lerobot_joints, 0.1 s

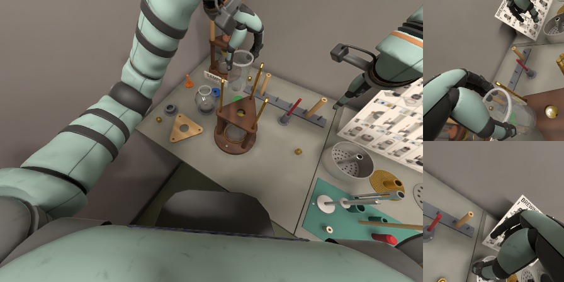R joints 143 88 -128 137 -135 103 -93, 411 -313 1041, -1 0 -100, 65 -76 -1, 30, tips 13 10 104, 13 68 105, 5 37 62. L joints 78 14 -21 103 108 -139 69, 463 -45 1101, 1 0 -100, -55 83 0, 50, tips 13 -7 105, 17 -69 105, 3 -69 105. Torso joints 220. Base. Head 4 55. Camera 141 3 1321, 43 4 -90, 7 -100 -1
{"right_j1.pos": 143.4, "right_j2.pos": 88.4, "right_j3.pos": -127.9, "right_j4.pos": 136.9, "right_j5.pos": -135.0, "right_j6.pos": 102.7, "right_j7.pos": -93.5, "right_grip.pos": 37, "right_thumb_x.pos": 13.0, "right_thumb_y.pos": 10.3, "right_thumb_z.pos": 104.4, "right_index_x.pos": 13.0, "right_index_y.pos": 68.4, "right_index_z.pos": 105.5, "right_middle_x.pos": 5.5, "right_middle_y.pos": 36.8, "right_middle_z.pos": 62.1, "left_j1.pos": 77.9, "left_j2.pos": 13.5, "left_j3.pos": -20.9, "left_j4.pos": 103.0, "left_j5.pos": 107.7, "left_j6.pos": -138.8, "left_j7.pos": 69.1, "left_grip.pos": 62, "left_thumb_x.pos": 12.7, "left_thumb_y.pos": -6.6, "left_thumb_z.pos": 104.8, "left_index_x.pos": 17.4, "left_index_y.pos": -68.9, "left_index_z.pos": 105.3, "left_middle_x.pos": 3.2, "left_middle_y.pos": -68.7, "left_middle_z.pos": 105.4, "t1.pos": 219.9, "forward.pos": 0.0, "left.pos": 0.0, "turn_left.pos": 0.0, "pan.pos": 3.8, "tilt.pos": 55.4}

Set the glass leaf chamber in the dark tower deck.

{"right_j1.pos": 143.4, "right_j2.pos": 88.3, "right_j3.pos": -127.8, "right_j4.pos": 136.9, "right_j5.pos": -134.9, "right_j6.pos": 102.8, "right_j7.pos": -93.5, "right_grip.pos": 37, "right_thumb_x.pos": 13.1, "right_thumb_y.pos": 10.2, "right_thumb_z.pos": 104.4, "right_index_x.pos": 13.2, "right_index_y.pos": 67.8, "right_index_z.pos": 105.5, "right_middle_x.pos": 5.5, "right_middle_y.pos": 37.1, "right_middle_z.pos": 61.3, "left_j1.pos": 77.4, "left_j2.pos": 13.4, "left_j3.pos": -25.3, "left_j4.pos": 105.6, "left_j5.pos": 105.8, "left_j6.pos": -133.6, "left_j7.pos": 69.0, "left_grip.pos": 43, "left_thumb_x.pos": 13.3, "left_thumb_y.pos": -23.9, "left_thumb_z.pos": 103.1, "left_index_x.pos": 17.3, "left_index_y.pos": -58.7, "left_index_z.pos": 104.4, "left_middle_x.pos": 3.5, "left_middle_y.pos": -62.1, "left_middle_z.pos": 104.2, "t1.pos": 219.3, "forward.pos": 0.0, "left.pos": -0.2, "turn_left.pos": 0.0, "pan.pos": 3.8, "tilt.pos": 55.4}
